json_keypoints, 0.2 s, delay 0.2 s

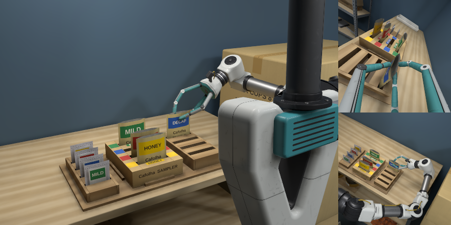R 635 -173 122, 2 84 -54, 100 -2 0, 23, tips 0 -18 199, 16 9 199, -15 9 199. Camera -317 448 538, 81 -49 -33, -52 -85 0
{"arm": {"points": [633.4, -273.7, 187.1, 613.7, -172.6, 121.8, 656.7, -173.5, 121.7], "thumb": [0.0, -18.2, 199.3], "index": [15.7, 9.4, 199.2], "middle": [-14.8, 9.0, 199.5]}}

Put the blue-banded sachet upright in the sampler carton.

{"arm": {"points": [633.8, -274.2, 192.8, 625.6, -173.3, 127.5, 645.6, -173.7, 127.5], "thumb": [0.0, -9.2, 195.4], "index": [5.0, 1.4, 194.8], "middle": [-3.4, 0.8, 193.9]}}
